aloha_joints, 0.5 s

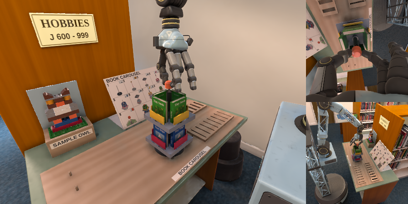R joints 13 6 10 127 6 50 -167, 507 7 322, -5 11 -99, -94 33 8, 25, tips 0 -26 175, 30 97 176, 0 23 177, -30 95 177. Torso joints 549. Camera 182 450 499, 62 -66 -43, -74 -67 -5
[0.222, 0.108, 0.183, 2.218, 0.113, 0.874, -2.911, 0.17, 0.000, -0.026, 0.175, 0.030, 0.097, 0.176, 0.000, 0.023, 0.177, -0.030, 0.095, 0.177, 0.549]

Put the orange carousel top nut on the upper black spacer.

[0.222, 0.124, 0.183, 2.231, 0.111, 0.844, -2.914, 0.07, 0.000, -0.007, 0.168, 0.030, 0.097, 0.176, 0.000, -0.003, 0.167, -0.030, 0.094, 0.177, 0.549]
